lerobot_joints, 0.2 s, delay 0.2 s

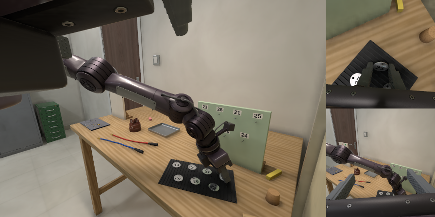R joints -7 63 26 115 -51 45 -127, 461 -231 407, 32 95 -7, 94 -31 12, 110. L joints 65 -15 -46 8 -24 -45 -112, 727 11 26, 43 5 -90, 11 -99 0, 32. Torso joints 767. Camera 486 -382 377, 12 96 -27, 99 -13 -3
{"right_j1.pos": -7.4, "right_j2.pos": 63.2, "right_j3.pos": 25.5, "right_j4.pos": 114.9, "right_j5.pos": -51.3, "right_j6.pos": 45.4, "right_j7.pos": -126.6, "right_grip.pos": 100, "left_j1.pos": 65.0, "left_j2.pos": -14.9, "left_j3.pos": -46.1, "left_j4.pos": 7.5, "left_j5.pos": -24.0, "left_j6.pos": -44.8, "left_j7.pos": -112.3, "left_grip.pos": 29, "t1.pos": 767.0}

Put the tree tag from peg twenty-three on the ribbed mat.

{"right_j1.pos": -7.3, "right_j2.pos": 63.2, "right_j3.pos": 25.5, "right_j4.pos": 114.9, "right_j5.pos": -51.3, "right_j6.pos": 45.4, "right_j7.pos": -126.5, "right_grip.pos": 100, "left_j1.pos": 64.7, "left_j2.pos": -14.7, "left_j3.pos": -46.2, "left_j4.pos": 7.6, "left_j5.pos": -23.9, "left_j6.pos": -44.7, "left_j7.pos": -112.3, "left_grip.pos": 27, "t1.pos": 766.6}
